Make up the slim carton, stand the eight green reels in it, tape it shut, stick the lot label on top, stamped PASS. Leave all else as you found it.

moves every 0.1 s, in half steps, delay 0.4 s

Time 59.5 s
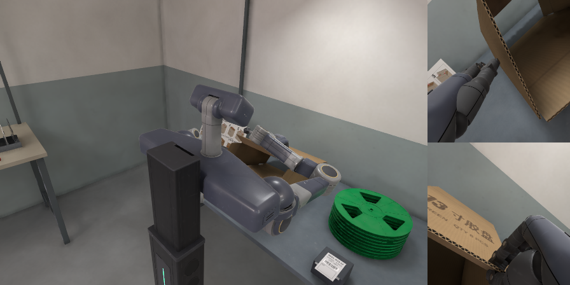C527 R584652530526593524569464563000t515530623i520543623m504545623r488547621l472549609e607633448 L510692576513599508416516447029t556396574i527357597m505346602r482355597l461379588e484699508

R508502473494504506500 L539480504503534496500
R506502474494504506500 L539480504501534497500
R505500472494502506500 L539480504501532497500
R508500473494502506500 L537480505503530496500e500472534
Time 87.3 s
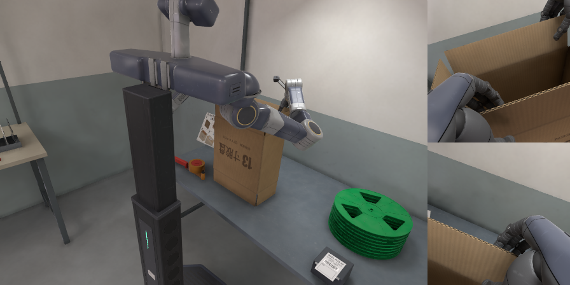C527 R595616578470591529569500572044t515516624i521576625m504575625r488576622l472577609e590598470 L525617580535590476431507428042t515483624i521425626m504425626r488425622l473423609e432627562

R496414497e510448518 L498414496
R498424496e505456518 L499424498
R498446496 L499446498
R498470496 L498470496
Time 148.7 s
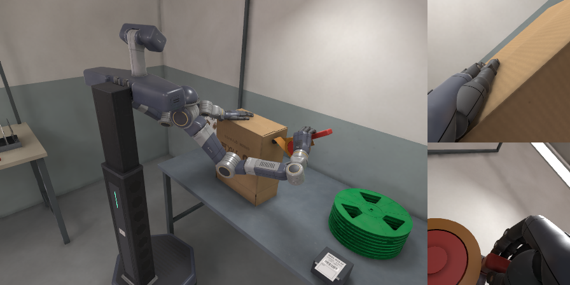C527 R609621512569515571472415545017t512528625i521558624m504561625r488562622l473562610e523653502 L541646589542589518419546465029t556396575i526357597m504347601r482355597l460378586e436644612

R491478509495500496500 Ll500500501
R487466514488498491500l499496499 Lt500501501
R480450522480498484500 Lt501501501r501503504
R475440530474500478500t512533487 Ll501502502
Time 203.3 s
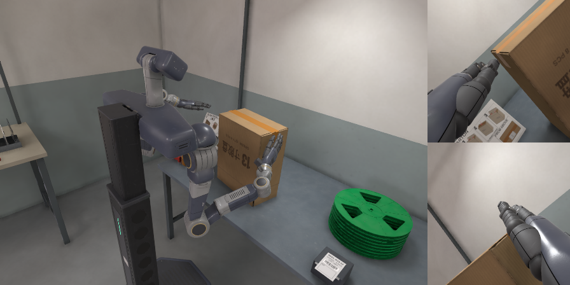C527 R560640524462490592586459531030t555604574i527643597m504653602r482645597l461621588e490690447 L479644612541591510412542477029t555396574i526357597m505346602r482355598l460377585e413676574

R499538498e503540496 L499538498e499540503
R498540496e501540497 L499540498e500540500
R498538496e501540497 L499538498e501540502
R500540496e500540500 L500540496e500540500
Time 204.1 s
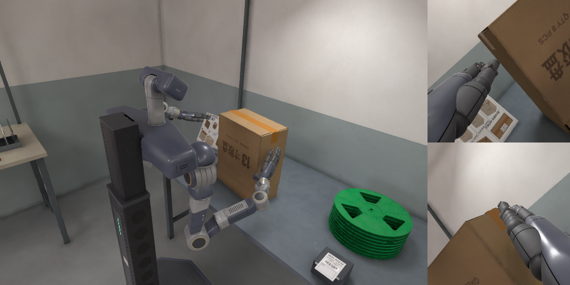C527 R560658523462490592586459531030t555604574i527643597m504653602r482645597l460621588e490708448 L479662611541591510412542477029t555396574i526357597m505346602r482355598l460377585e413694574

R497540499l500502497e501540497 L499538498e501540502
R500538496l499504495e501540497 L499538498e501540502
R498540496e502540499 L499540498e500540500
R499538498e503540496 L499538498e501540502
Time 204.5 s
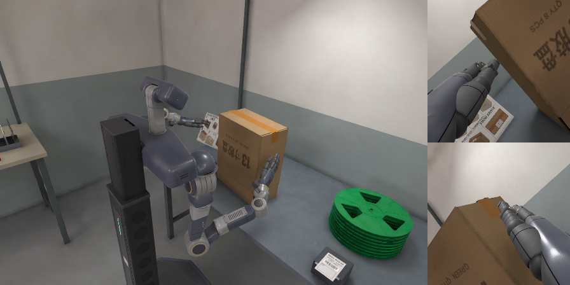C527 R560666524462490592586459530030t555604574i527643597m504653602r482645597l461619589e490714448 L479670611541591510412542477029t555396574i526357597m505346602r482355598l460377585e413700574

R499538498e502540499 L499538498e501540502
R499538498e501540497 L499538498e499540503
R498538496e503540494 L499536498e499538503
R499532498e508540486 L499530498e499534507
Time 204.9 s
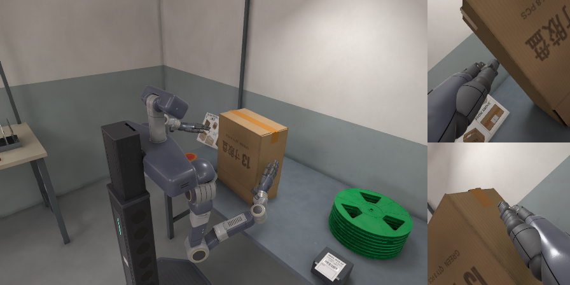C527 R560674523462490592586459531030t555604574i527643597m504653602r482645597l461620589e490723447 L479678611541591510412542477029t555396574i526357597m505346602r482355598l460377585e413709574

R499524498e511536483 L499522498e499528510
R497514499e508522489 L498514496e499518507
L498506496
hold
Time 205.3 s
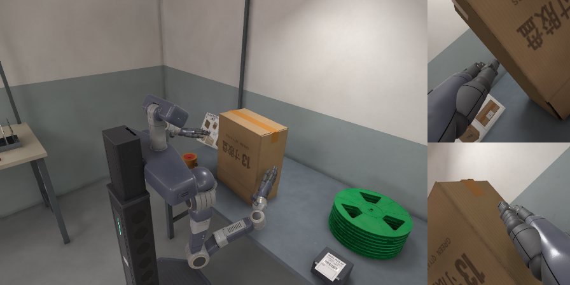C527 R560684523463490592586459530030t555604574i527643597m504653602r482645597l460620588e491734446 L479687612541591510412542477029t555396574i526357597m505346602r482355598l460377585e413720575

hold
hold
R498502501 L504500498494500497500
R498502505500498500500 L510498497486502492500
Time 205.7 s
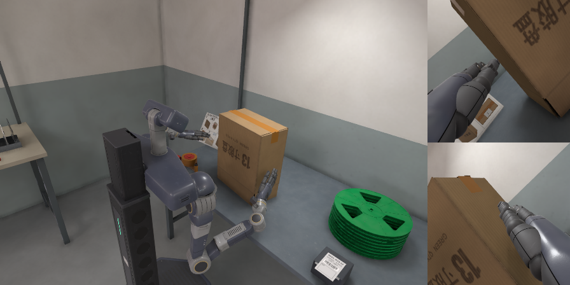C527 R560685524462490592586459530030t555604574i527643597m504653602r482645597l460620588e492737445 L479689611541591510412542477029t555396574i526357597m505346602r482355598l460377585e413722576

R499502507e510500492 L516496496475504484500
R498500505e506500499 L522496495465506478500
R499500503e503500501 L525498495460506472500
R500500500e502500499 L527498494457506471500
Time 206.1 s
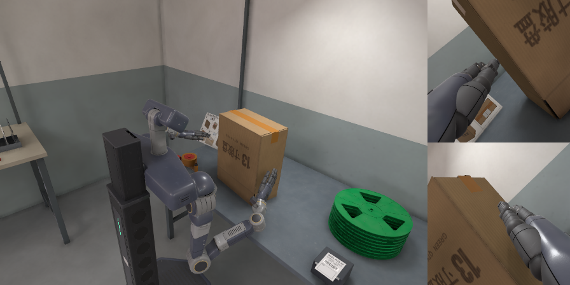C527 R560686524462490592586459531030t555604574i527643597m504653602r482645597l460621588e492737444 L480689611544590506413544476029t555396574i526357597m505346602r482355598l460377585e414722576

Re502500499 L528498494457506471500
L527500492457506471500
L527500492457506471500
L528500494457506471500
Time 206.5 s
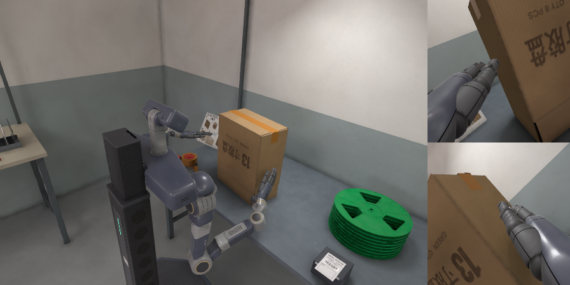C527 R560686525462490592586459531030t555604574i527643597m504653602r482645597l460621588e493737444 L485688609558580482420550467029t555396574i526357597m505346602r482355598l460377585e416724574

L530500493457508471500
L531500490455508472500
L531502490456506474500
L531502490458506473500
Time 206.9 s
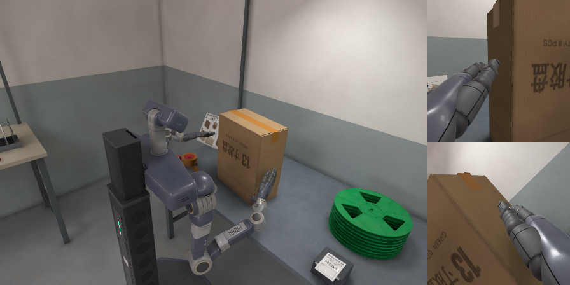C527 R560686525462490592586459531030t555604574i527643597m504653602r482645597l460621588e493737444 L493687607572551453430553451029t555396574i526357597m505346602r482355598l460377585e421729567

L528500489460506472500
L526502490461504476500
Rl500499500 L520502491472504481500
L512500493483502489500
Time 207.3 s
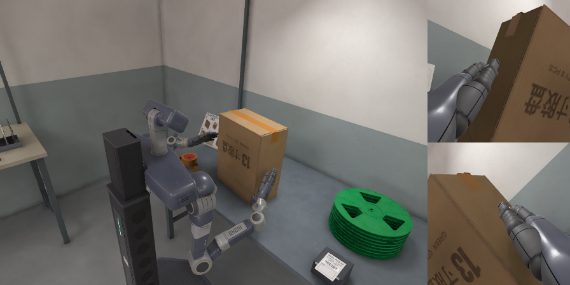C527 R560686525462490592586459531030t555604574i527643597m504653602r482645597l460621588e493737444 L500686604576517437438548438029t555396574i526357597m505346602r482355598l460377585e425733559

Rl500502497 L505500497491502496500
hold
L499498498500500500500
hold
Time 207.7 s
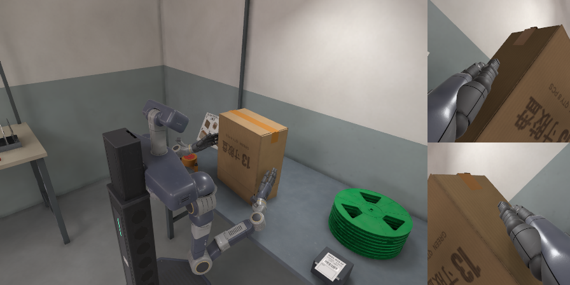C527 R560686525462490592586459531030t555604574i527643597m504653602r482645597l461619590e493737444 L505686603574492434442542430029t555396574i526357597m505346602r482355598l460377585e427735553

Rl499503496
R498498508 L508500493
R497498520 L520500491
R497500536 L537498484
R495500549 L549498482
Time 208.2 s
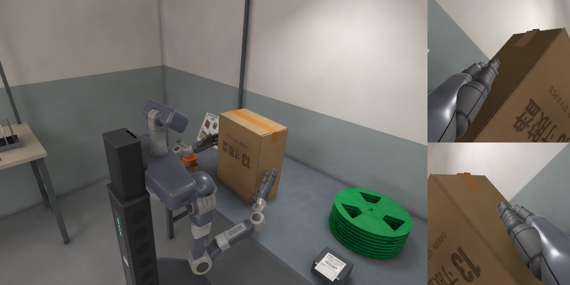C527 R560686525462490592586459531030t555604574i527643597m504653602r482645597l461620589e493737444 L505686603574490434442541429029t555396574i526357597m505346602r482355598l460377585e427735553

R491500550 L549498477502502499500
R490498544500502500500 L540498478
R489498534 L529498477
R487494523 L518494479
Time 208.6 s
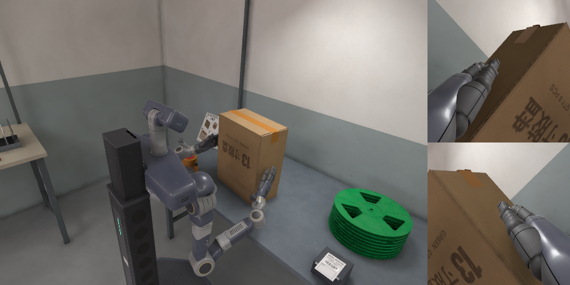C527 R559686532461490592586459532030t555604574i527643597m504653602r482645597l461621588e499737440 L511686600574490433442541430029t555396574i526357597m505346602r482355598l460377585e429735553

R490486515499500503500m500499500 L511486483498500501500
R491476512496498505500m500498502 L508474486496502505500i501501501m500502503e495496512
R494464510490496510500m501497504r501498502e581470453 L509462491493502513500i501502502
R497456511486494517500i501498502m501497503e616448434 L508454493490502519500m501505506r501502502
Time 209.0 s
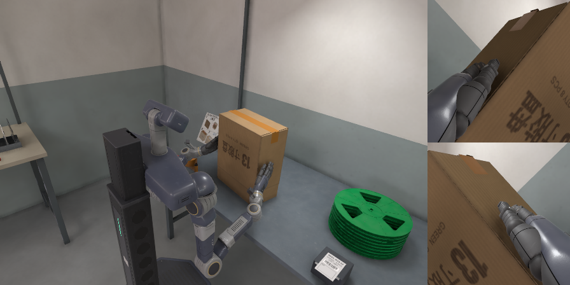C527 R558686541463490592586459531031t555604574i527644597m504655600r482645597l461621588e503736439 L519685596574490433442541430030t555396574i526356596m504345600r482355597l460377585e430735552

R500456512486492517500i501497503m501496505r501497504e615442448 L509456495488504520500
R498456513486490517500m502495506e585456485 L509460495487504518500i502502503m501506506r501503502
R500458516486492519500i501497504m502496505r501496504e562472514 L510462497487504521500
R503462519483492523500m502495506r502496504 L512462498486504524500i502502503m501506507r501503503
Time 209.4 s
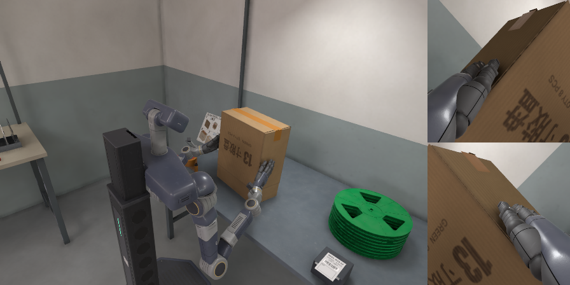C527 R559680543465492593589467531032t555604574i526645595m503657598r482647595l460621588e517730430 L521680596576491436441533426032t555396574i526355594m504343598r482353595l460377585e429734555

R508466518481492524500i501497504m501494507 L515466499484504525500i501503504m501505506r501504505
R509470520480492525500r501496504 L518470499482504526500i501504505
R510474522480492525500m502494507r501496505l500499501 L521474500480504527500m501506507r501503503
R511480524480490525500m501494508l500502497 L522480502480502527500i501503503m501506507r501503503
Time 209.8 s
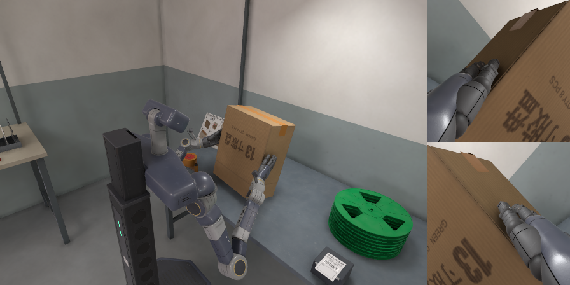C527 R561672545464496593592484535032t555604574i527645595m504656598r482646596l460621588e531724430 L522672598578496438439515422031t555396574i527355595m504344599r482354595l460377585e429730565

R514486525481490524500i500497503m502493508r501496505 L522486502481504524500m501507508r501502503
R514490526482490526500m501493508 L523490504481504524500i500503503r500501502
R514496526480490527500i500497503m501494506e549442519 L525496504480504525500i500504505m500507509r500502503
R515500528480490525500m501493507e544444522 L528502505480504525500m500508509r500503504
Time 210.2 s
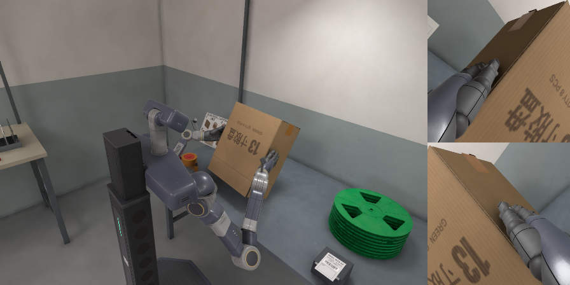C527 R566666548462502593592508537031t555604574i527644596m504655599r483645596l461620589e545714434 L526666600580502440440492420031t555396574i527355596m504345600r483355597l460377585e431723577

R518506529481492524500m501492508e537450525 L528506505479506523500m500508509
R516512530482492526500m501492509 L529510507479506523500m500509509
R517516532480490527500i500498502 L530514509479504523500r500502502
R520520532480490527500m501492509 L532520508478504521500i501504504r500503503
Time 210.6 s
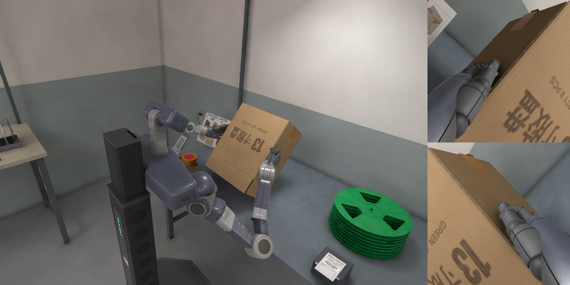C527 R572666553459508591588531536030t555604574i527643597m504655600r483645597l461621588e556702438 L530665604581508442446469421031t555396574i527356596m504345600r483354597l460377585e434714586

R520524532482490526500 L533526509476504522500r500501501
R519530535482490526500m501491509 L534530511476504522500r501502502
R519536535483490528500m501491510r500496504 L534534511476504522500i501503503e525466516
R519542535483492528500 L534542511475504521500e526468513
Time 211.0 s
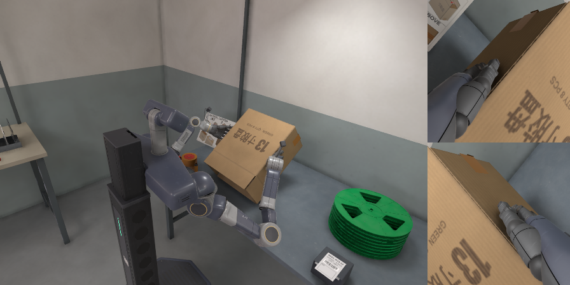C527 R577668557456514589581550532030t555604574i527643597m504655600r483645597l461621588e561695442 L535668608580514442454451426030t555396574i527357597m504346601r482355598l460377585e437708591

R518546533482492526500m501490510 L531546510477504520500i500503503
R515552531483492528500i499498502m501491509 L530552509477504520500r500501502
R511556528485494527500m501491509 L529554507476504518500
R505550522488494520500i499498502m501490510 L523550504478504514500m501509509
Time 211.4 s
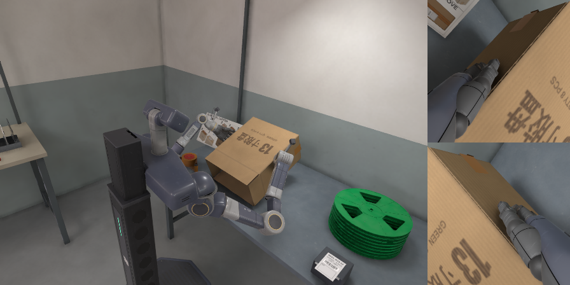C527 R585677564450519585567571523030t555604574i527643597m504655601r482645597l461621588e565686453 L542677614578520440469430436030t555396574i527357597m504346601r483355598l460377585e443699596

R501542518493494516500i500499502e496492534 L518540499484504509500r500502502
R496532514r501497504 L513532495
R495526512506496503500l500499501 L512526493497504495500m500509510r501506505
R498522513513496495500i500499501l499502497 L514522497504504486500r500501500
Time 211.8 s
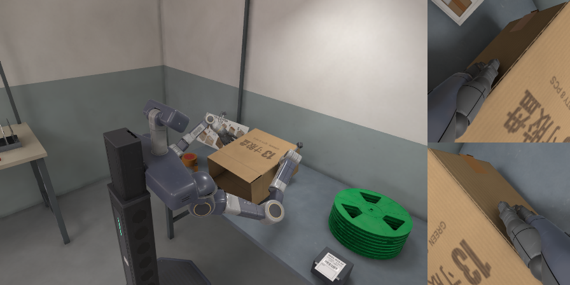C527 R591689569446523581554583512030t555604574i526642597m504654601r482644598l461621588e565683463 L547689619575524438483417448030t555396574i527356596m504346601r482355597l460377585e448694596

R501520515521496488500i500500501m501490511 L516518500511504478500r500500498
R503524519527496483500r500498503 L520522503516504471500r500499497
R506524519530496479500i499500500r499498502 L520524507519504469500r499499496
R508526518530496479500i500500499m499491508r499497503 L521524509519504469500i499501501m500507507
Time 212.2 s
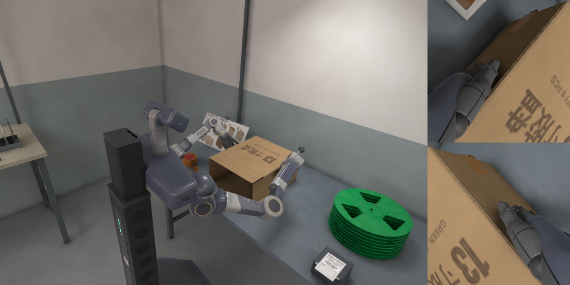C527 R594696571445524580552585510030t555604574i527643598m505654601r483644598l461620589e564684464 L549696621574525438485415449029t555396574i527358598m504347603r483357600l460377585e449696595

R507524517530494479500i500501499m499490509r499496504 L520522507518506467500r499499497
R507522517530494479500m498491508r499499501 L519520506519506469500m499507506
R506522515528496480500m498493507r499499501 L517520506519504472500i499501501m499506506r500498500e498526480
R504518511523496483500i500500499r499501498 L514516504515504473500
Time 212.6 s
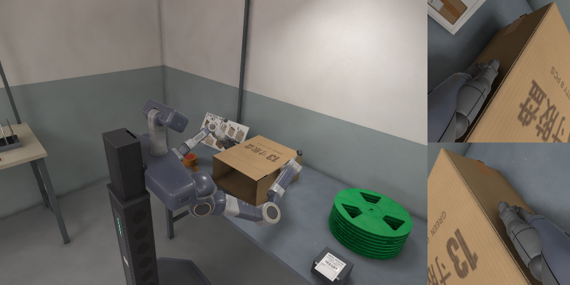C527 R597700574449521583567571523029t555604574i527643598m506652604r484643600l460621588e561693462 L551700624578522441471429436028t555396574i528358598m505348604r483357600l460377585e447704591

R500514509518496488500i500501498m499494506r499500500 L508512502512504480500m500506506
R497508506512496493500i500500499m499495505r499501499 L506506499505504488500
Rm500496504r500502498 L504500495501504493500r500500499
R494500501i500499501r500502497 L502498492m501505505
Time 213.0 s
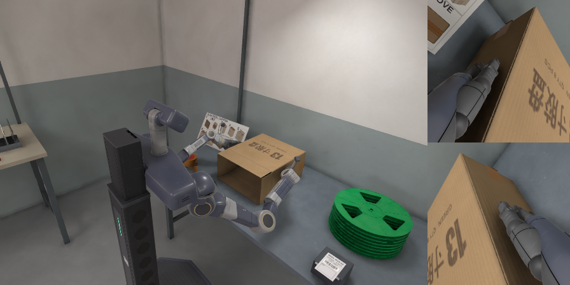C527 R601704576452515586578552535029t555604574i527644597m505651605r483642601l460621588e557701462 L555704627581516443458448426028t555396574i527358598m504348603r482354597l460377585e445710587

Lr500501500
Rm501496504 Li500500501r500500501
Rm501497504
Rm501497503l500499501 Li501500500m502505505 B502500500
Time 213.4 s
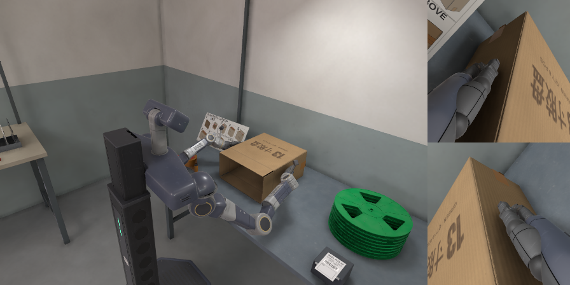C527 R602705577452513587581545538029t555604574i527644596m504652604r482644599l460621588e555704463 L556706629582512444454455423028t555396574i526358598m503348603r482355597l460377585e446712585

Rl500502497 Li501500500r500500499 B511500500
Rm500497503 Lr500498498 B524501500
Rm501496504 Li500500499 B535502500
R498504505 Li500500499r500499498 B541502500
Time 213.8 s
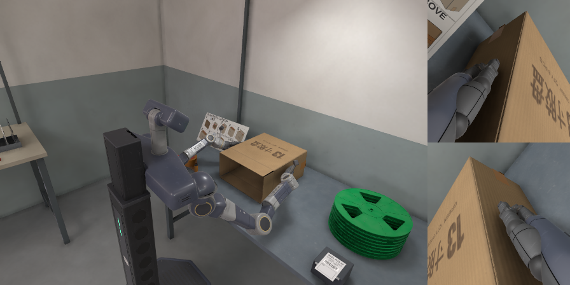C527 R602705578452512587581545538029t555604574i527643597m504653603r482645597l460621588e555704463 L556706628582512444454455423029t555396574i526357598m503348603r482355597l460377585e446712586

Lm502505505r500498498 B542501499
Rm500496505 B536501499
Lr500499498 B524501500
Rm499496505 Lm501503504r500498498 B510501500
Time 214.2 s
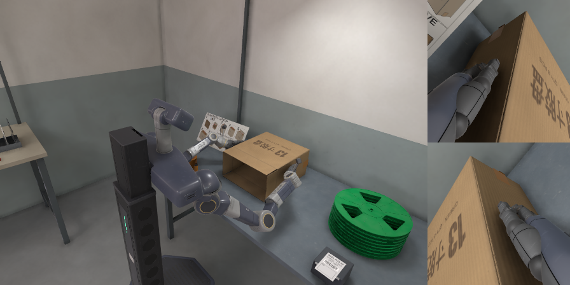C527 R608705583452512587581545538030t555604574i527643597m504654602r482645597l461620588e562703469 L562706634582512444454455424029t555396574i527357598m504348603r482355598l460377585e453712592

Rm498495505
Rm498495505 Lm500504505r500499498
Rm498495505 Li500501501m500505505r500498498
Rm500495505 Li500500501
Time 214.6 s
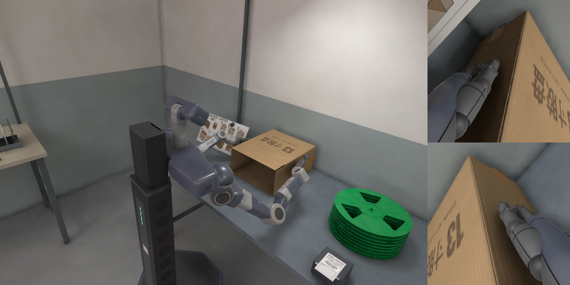C527 R621706595452512587581545538030t555604574i527643597m506654602r482645597l461621588e574704480 L576706645582512444454455424029t555396574i527357597m505348603r482356599l460377585e465712602

Lr500499498
Lr500498497
Rm500495505
Lr500499498
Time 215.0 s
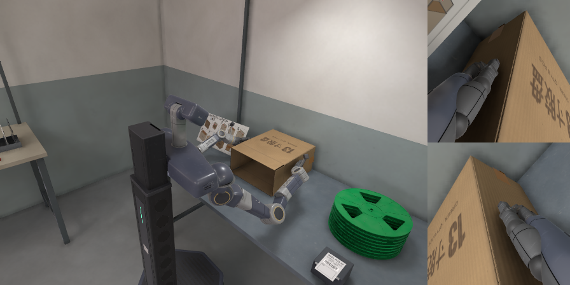C527 R620705594452512587581545538030t555604574i527643597m504653602r482645597l461621588e573704479 L574705644582512443454455424029t555396574i527357597m504347602r483356599l460377585e464712602

Rm500495506 Lr500498498
Rm500496505 Lr500499498
R496500502 L503496496i500500499
R503500505 L503496501499506498500i500499498m502504505r499498497
R511500499501496502500m500496504 L497496511i500500499r500498498
R517498489m500497504l500499501 L486494519497504499500
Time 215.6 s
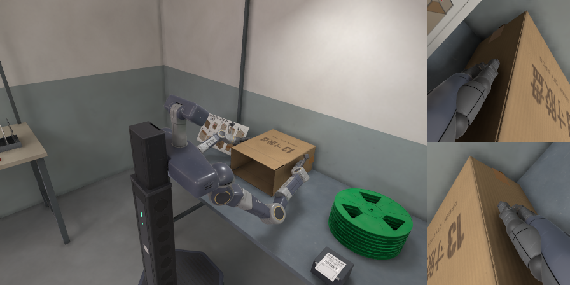C527 R620705594452512587581545538029t555604574i527643597m504653603r482645597l461621588e574704480 L575706645582512444454455424029t555396574i527357597m504347602r483356599l460377585e464712602

R511490466499496503500l499502497 L467486514i500500501r500498497
R499478448497498504500m500501498 L448478501496502502500m500498498r500497496
R475466434496500505500m500503497 L433464482496502505500m499496496
R455456427495500507500m500503496 L423454465495500507500r500498498
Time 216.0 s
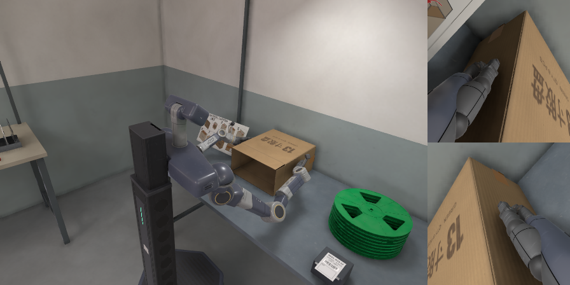C527 R623706594451512586580546539028t555604574i527643597m504650606r482645597l461621588e574702481 L574705647580511442452454425028t555396574i527357596m506350606r483355598l460377585e465710604

R447450424493498508500m500502497e495508429 L419450453493500508500i500500499r499498497
R445446425495498507500e497502433 L420446450492502507500m499500499
R443440426496498505500m500499500 L423442451496502505500i500501500r500500499
R443436429m500503496 L423436451r500502502e462502501
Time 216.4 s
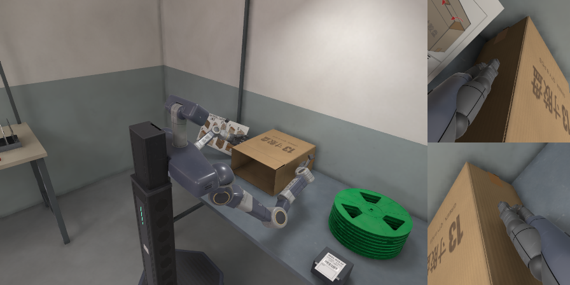C527 R619699581450512586578550538030t555604574i527643597m504653603r482645597l460621588e574705470 L560698644580512441454450427030t555396574i527356597m505347603r483354597l460377585e457713603

R441430430498498501500 L425430450498502501500i500500501m500501500
R441428430 L426426449m500501500
R445428434 L429426450m500496495
R448432439e501482461 L434432454
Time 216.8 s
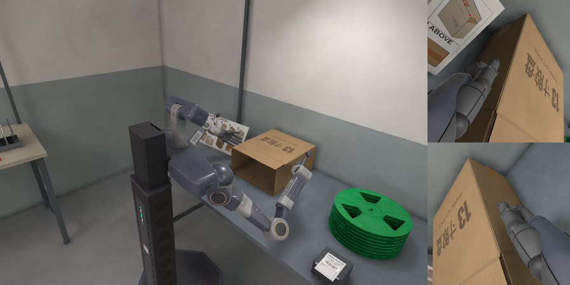C527 R607686565450514585576554536027t555604574i527643597m504649608r482645597l460621588e572705456 L543686634580513441456446428028t555396574i527357597m504349606r482354596l460377585e448716602

R461448453m500499500e501482468 L448448464i500500499
R474468469m500503496 L467466477
R487484484 L484484488i500500499m500501500
hold
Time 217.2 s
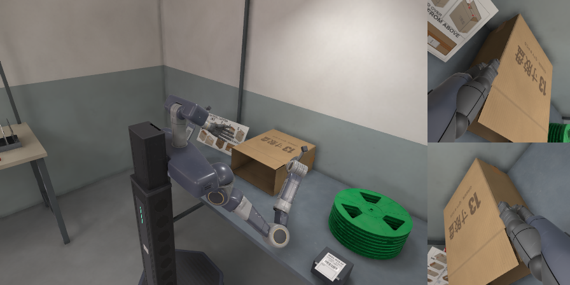C527 R595671551450514585576554536028t555604574i527643597m504650606r482645597l460621588e571703446 L528671624579513441456445429028t555396574i527356597m504350607r482355597l460377585e442714604

Rl500499501 Lm500501500
Rl500502497 Lm500494493
R497498499
Lm500494493
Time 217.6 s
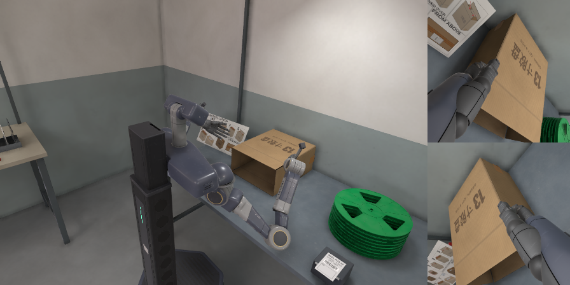C527 R591667547449514585576554536028t555604574i527643597m504650607r482645597l460621588e571701444 L524666621579513440456445429027t555396574i527357596m504351608r482355597l460377585e441713605

B500498500
Lm500501500 B499492500
L499498498 B498483501
Lm500497495 B497474502
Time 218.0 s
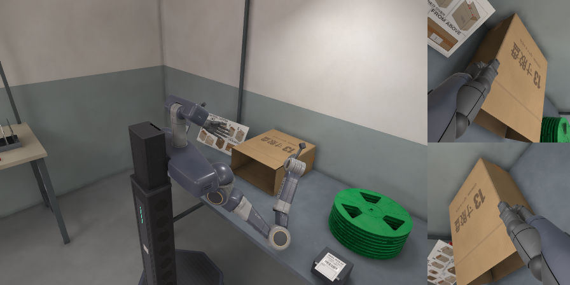C527 R591667547449514585576554537028t555604574i527643597m504650606r482645597l461620588e571701444 L524666621579513440455445429028t555396574i527357596m504349606r482355597l460377585e441713605

B497465503
B496457503
B495450503
B494444503
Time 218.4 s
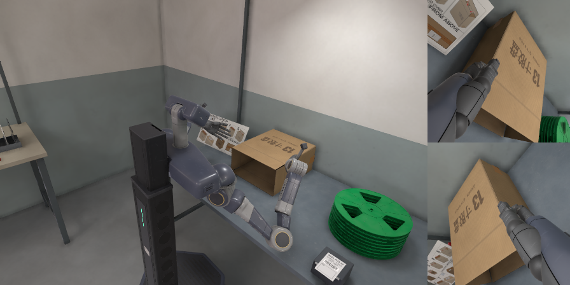C527 R594667542449514585576554537028t555604574i527643597m504650606r482645597l461621588e575701439 L526667616579513440455445429027t555396574i527357596m504352609r482355597l460377585e444713599

B494439504
Lm500501500 B494436504
Lm500497496 B494433504
B494432504
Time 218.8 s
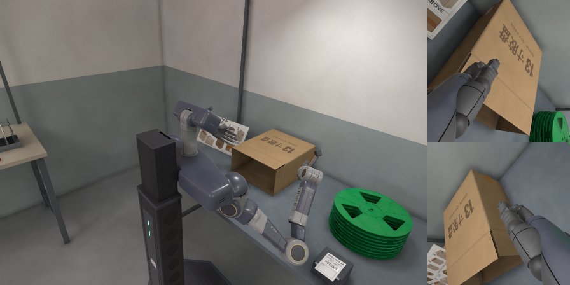C527 R606667525448514584575554538028t555604574i527643597m504650606r482645597l461621588e588702422 L538666598580513441456445429028t555396574i527357596m504350606r482355597l460377585e456713581

B494432505
B494434504
B494437504
B494442504
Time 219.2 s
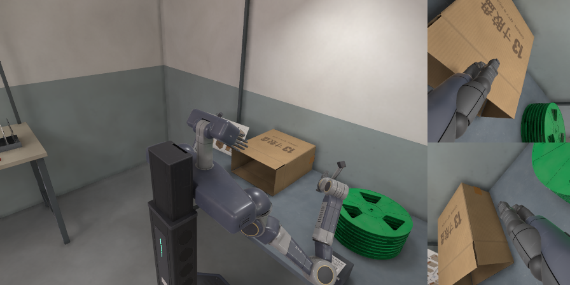C527 R620667506447514584575554538028t555604574i527643597m504650606r482645597l461621588e601701405 L551666578580513442457445428027t555396574i527357596m504351608r482355597l460377585e467713563

Rl500499501 B494447504
Rl499502497 B495453503
B496460502
B497468502
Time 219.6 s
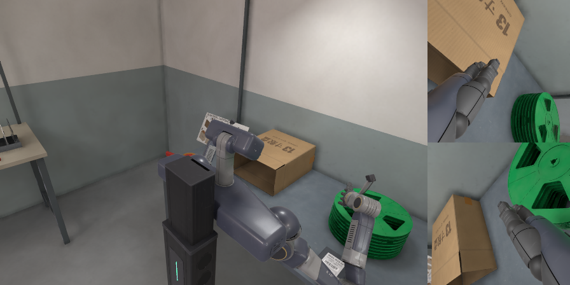C527 R637667483446514583574554540028t555604574i527643597m504650606r482645597l461621588e619701383 L567666555581513443458446427028t555396574i527357596m504350606r482355597l460377585e483713539

B498477502
B499486501
Rl500502497
hold
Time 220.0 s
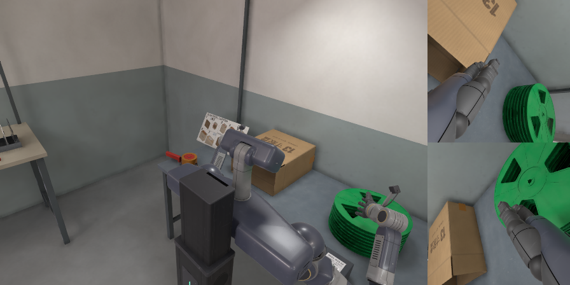C527 R649667467445513582574554540028t555604574i527643597m504650606r482645597l460621588e634701364 L578666538582513444459446427028t555396574i527357596m504350606r482355597l460377585e496713518

hold
hold
hold
hold
